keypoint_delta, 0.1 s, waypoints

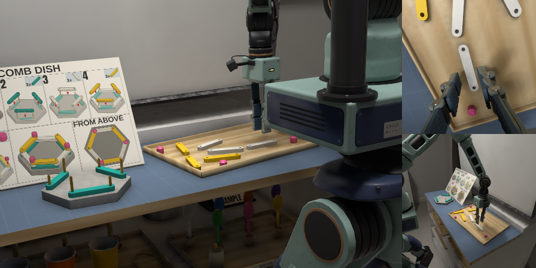R 152 345 1381, 0 100 0, -48 0 88, 30. Base. Camera 416, -1 26 97, 100 4 0

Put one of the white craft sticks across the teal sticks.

R501517501499501501498500501 B500500500
